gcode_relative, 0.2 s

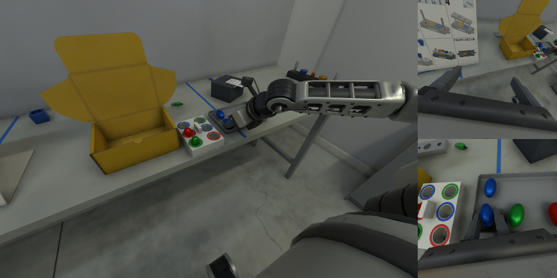R 462 -309 20, 65 16 -74, 24 -97 0, 29. L 284 336 218, 72 -38 -58, -45 -89 2, 110. Base. Head -28 42. Camera 114 -39 336, 66 -35 -67, -47 -88 0

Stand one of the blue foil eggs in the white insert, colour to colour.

T1 G91 G1 X1.0 Y2.1 Z12.0 A0.7 B-0.1 C0.1 S27.3
